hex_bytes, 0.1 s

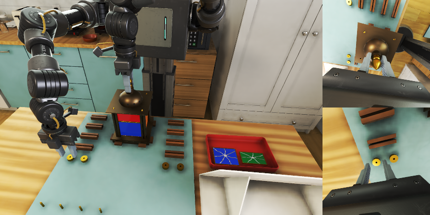R -333 561 430, 0 100 0, 100 0 -10, 36. L -112 369 578, 0 100 0, 10 0 100, 29. Base. Camera 610, 0 63 78, 100 -1 0

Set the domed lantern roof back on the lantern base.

80280481C800800800ACB800800800800800800FFF800800800
